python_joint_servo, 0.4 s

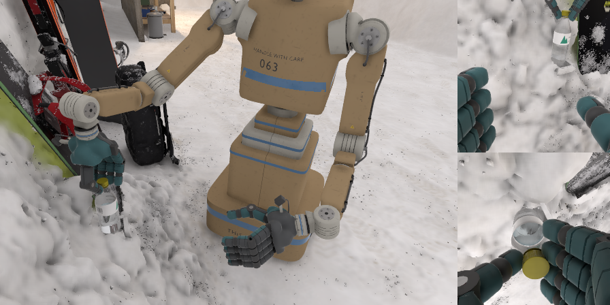R joints 43 34 71 32 -106 166, 603 -407 512, -5 -2 -100, -96 -27 5, 21, tips 0 -26 179, 43 21 183, 14 21 183, -14 21 183, -43 21 183. L joints 18 8 75 86 -63 -3, 555 36 452, 36 -90 -24, -93 -37 1, 110, tips 0 70 180, 43 -66 184, 14 -66 184, -14 -66 184, -43 -66 184. Torso joints 209. Camera 1102 227 1112, -77 -32 -55, -41 91 5
right.servo_j([0.746, 0.597, 1.244, 0.559, -1.858, 2.905])
right.gripper.move(0.021)
right.move_thumb(0.000, -0.026, 0.179)
right.move_index(0.043, 0.021, 0.183)
right.move_middle(0.014, 0.021, 0.183)
right.move_ring(-0.014, 0.021, 0.183)
right.move_little(-0.043, 0.021, 0.183)
left.servo_j([0.309, 0.135, 1.310, 1.494, -1.107, -0.055])
left.gripper.move(0.110)
left.move_thumb(0.000, 0.070, 0.180)
left.move_index(0.043, -0.066, 0.184)
left.move_middle(0.014, -0.066, 0.184)
left.move_ring(-0.014, -0.066, 0.184)
left.move_little(-0.043, -0.066, 0.184)
torso.move(0.209)

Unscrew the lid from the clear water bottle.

right.servo_j([0.860, 0.523, 1.190, 0.542, -1.896, 2.910])
right.gripper.move(0.006)
right.move_thumb(0.000, 0.000, 0.169)
right.move_index(0.043, 0.008, 0.179)
right.move_middle(0.014, 0.007, 0.178)
right.move_ring(-0.014, 0.007, 0.178)
right.move_little(-0.043, 0.008, 0.179)
left.servo_j([0.360, 0.077, 1.240, 1.498, -1.020, -0.083])
